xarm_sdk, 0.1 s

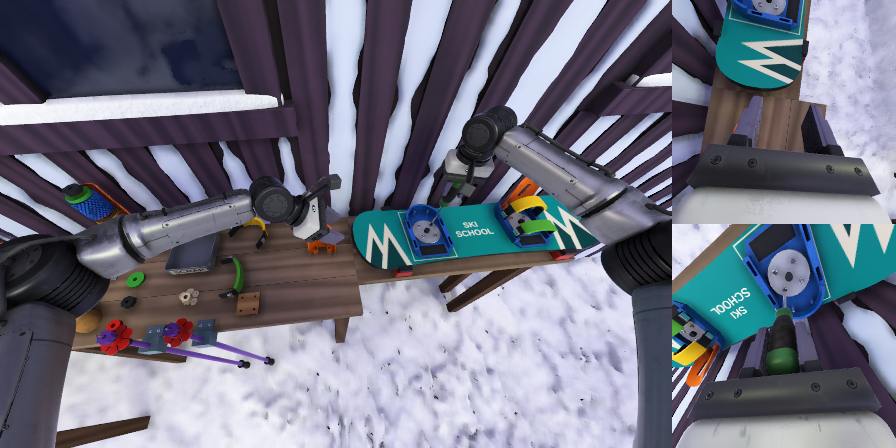R 617 -361 222, 0 0 -100, 31 95 -1, 29. L 536 -35 207, 0 -71 -71, -100 0 0, 50. Base. Head -6 55. Camera 232 -8 660, 57 -6 -82, -11 -99 0
right.set_servo_cartesian([616.7, -361.3, 221.8, -179.7, -0.1, 161.7])
right.set_gripper_position(260)
left.set_servo_cartesian([536.3, -35.4, 207.3, 180.0, -45.0, -89.7])
left.set_gripper_position(454)
base.move(0.0, 0.0, 0.0)
head.move(-6.1, 55.0)

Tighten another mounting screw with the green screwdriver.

right.set_servo_cartesian([616.3, -361.3, 219.9, -179.9, 0.3, 131.7])
right.set_gripper_position(3)
left.set_servo_cartesian([536.3, -35.0, 207.4, 180.0, -45.0, -89.7])
